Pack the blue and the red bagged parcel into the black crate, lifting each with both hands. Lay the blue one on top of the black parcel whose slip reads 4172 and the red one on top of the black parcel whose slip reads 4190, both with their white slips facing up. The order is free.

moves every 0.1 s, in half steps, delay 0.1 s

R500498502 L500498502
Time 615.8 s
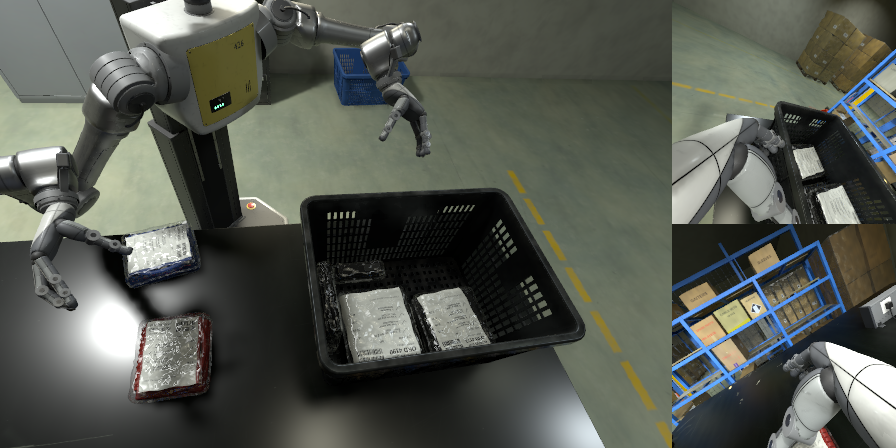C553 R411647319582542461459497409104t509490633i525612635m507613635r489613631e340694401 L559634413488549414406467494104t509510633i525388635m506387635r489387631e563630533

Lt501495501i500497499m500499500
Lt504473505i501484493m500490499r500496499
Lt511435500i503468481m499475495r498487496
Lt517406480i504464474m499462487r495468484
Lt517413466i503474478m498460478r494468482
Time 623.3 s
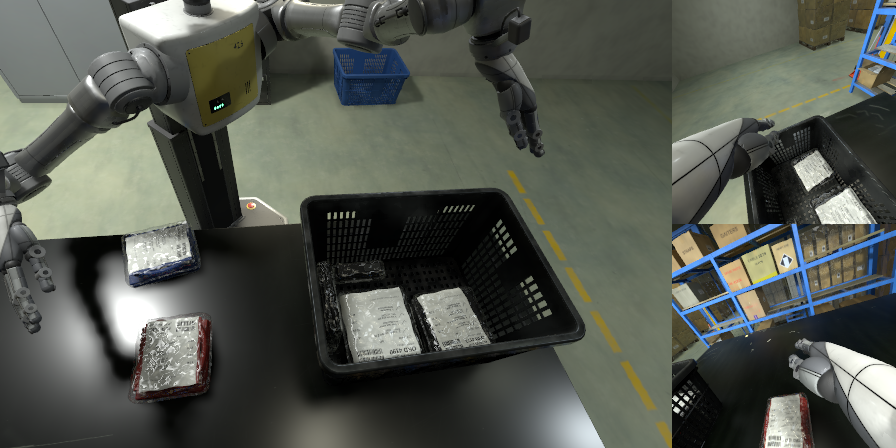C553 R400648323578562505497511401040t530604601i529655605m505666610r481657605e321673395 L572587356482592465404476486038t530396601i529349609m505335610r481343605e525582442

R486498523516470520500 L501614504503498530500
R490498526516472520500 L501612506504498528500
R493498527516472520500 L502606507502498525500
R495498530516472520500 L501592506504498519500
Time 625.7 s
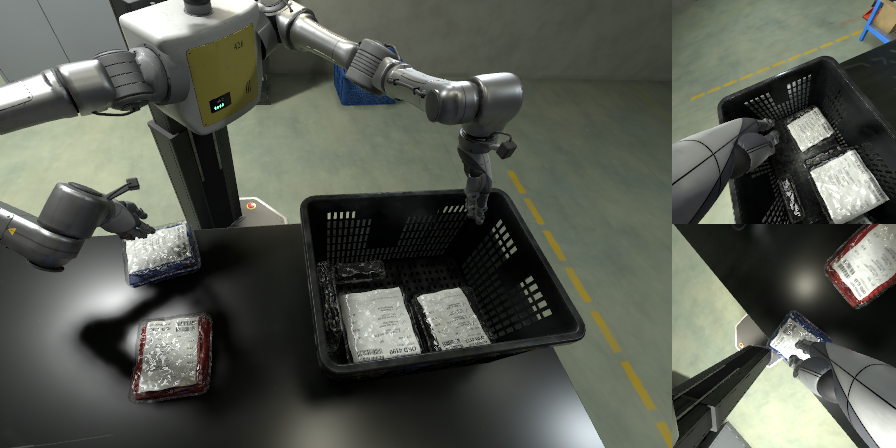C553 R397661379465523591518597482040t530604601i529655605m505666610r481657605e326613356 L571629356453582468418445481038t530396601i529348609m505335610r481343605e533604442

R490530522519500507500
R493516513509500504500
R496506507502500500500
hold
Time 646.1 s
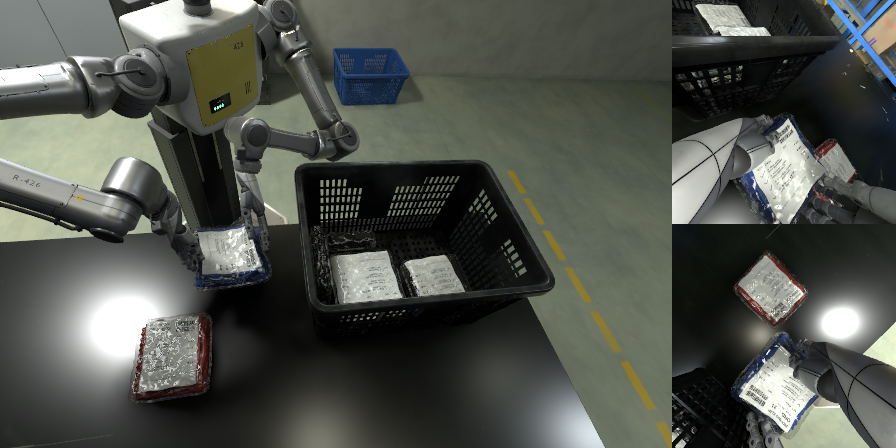C553 R454666354581552526450585485039t530604601i529655605m505666610r481656605e347584346 L454670366436551442427437525040t530396601i529345605m504335610r481343605e522671455

R523384491504500491500 L505384487e503438455
R527384490 L512384486m502503504r502508508e520416462
R533386492502500490500i502497504 L518388486e538396472
R545388492502500490500 L528390486e552382488
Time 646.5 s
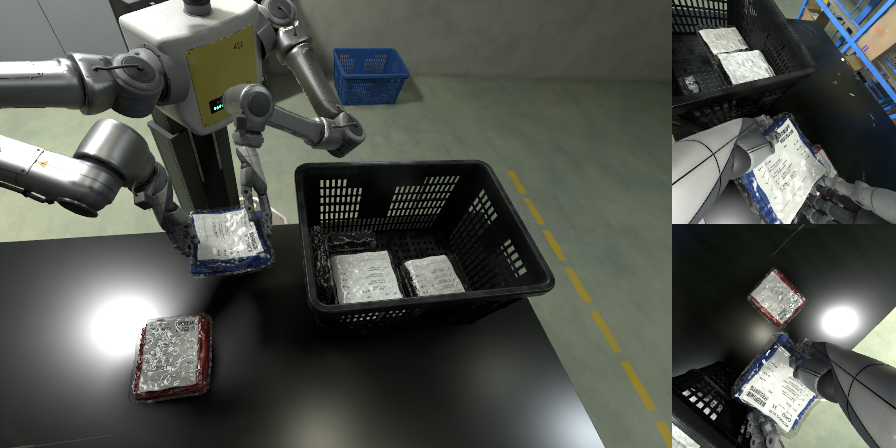C553 R457643351582551526451586485039t530604601i529655605m505665610r481657605e344581350 L457648363436551442427437525040t530396601i528345605m505335610r481343605e524656446

R555394493505500489500 L540394487e553380501
R569404494r499495505 L556402489i500501502e555394518
R583414497503502488500 L570414492
R597432499503502488500i501495505 L583432496
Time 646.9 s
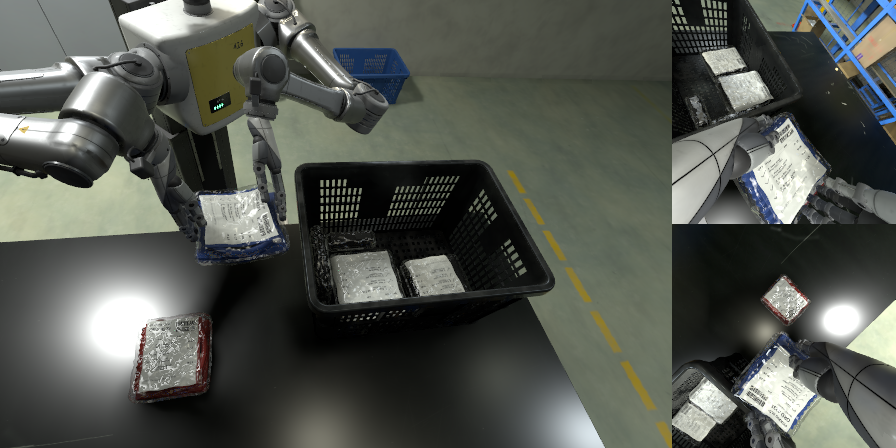C553 R466622348583549526453587486040t530604601i529656604m505666610r481656605e353584343 L467627360436551442427437525040t530396601i529345604m505334610r481344606e535631446

R606450503 L593450498497506503500r501506507
R616468507505502489500e619520451 L601468500
R619482508503502488500r498496505e614516462 L604484503i500502501
R619496510503502488500e610518471 L603498506i500502501
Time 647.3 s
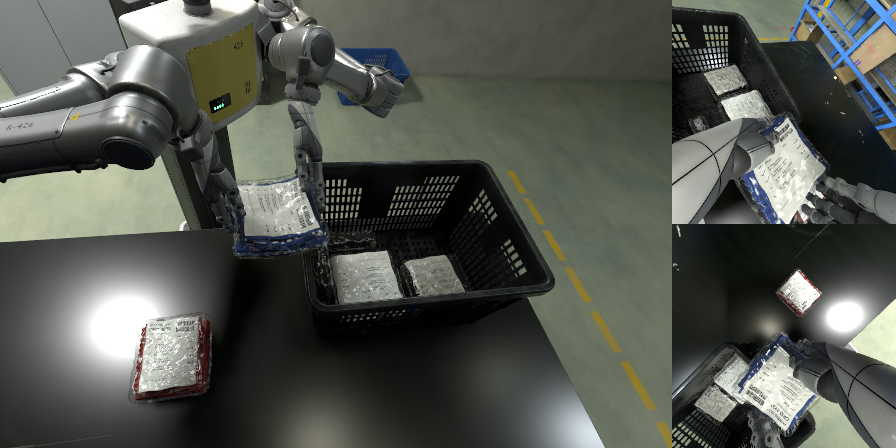C553 R486612346584547526454588487039t530604601i529655605m505666610r481656605e376589330 L487617359436551443427437526040t530396601i529345605m505334610r481343605e544625454

R614506513 L603508508i500501500
R614516513502502490500 L601518508i500502500r502508507
R614522513502502490500 L601524508
R614528515502502490500 L600530510i500500497
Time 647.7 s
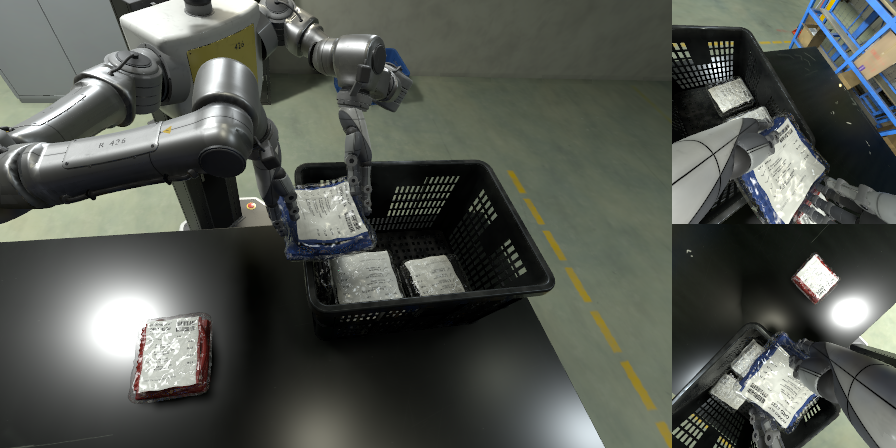C553 R506613347585546527456589487039t530604601i529655605m505666610r481657605e399592326 L508618360436551443427437526039t530396601i529347607m505334610r481343605e551628464

R612532515502502490500 L599534509i499499497e512538536
R609538516 L596538511i499501500e507540531
R607542518502502490500 L594542510e507532529
R605546517r498495504 L590546510r501507508e507524529
